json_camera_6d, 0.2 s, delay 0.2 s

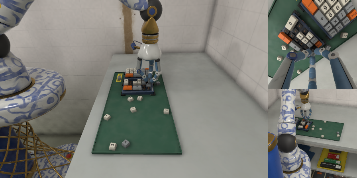R 62 -45 644, 3 85 53, 97 -14 18, 13, tips 0 -11 147, 13 7 147, -14 9 146. Base. Camera 372, -3 -84 -54
{"arm": {"position": [0.062, -0.045, 0.644], "rotation": [-0.224, -0.510, 0.830, 0.974, -0.140, 0.176], "gripper": 0.013, "thumb": [0.000, -0.011, 0.147], "index": [0.013, 0.007, 0.147], "middle": [-0.014, 0.009, 0.146]}, "base": [0.000, 0.000, 0.000]}

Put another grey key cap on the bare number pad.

{"arm": {"position": [0.062, -0.048, 0.651], "rotation": [-0.227, -0.511, 0.829, 0.974, -0.142, 0.179], "gripper": 0.001, "thumb": [0.000, -0.010, 0.146], "index": [0.008, 0.006, 0.145], "middle": [-0.010, 0.008, 0.145]}, "base": [0.000, 0.000, 0.000]}
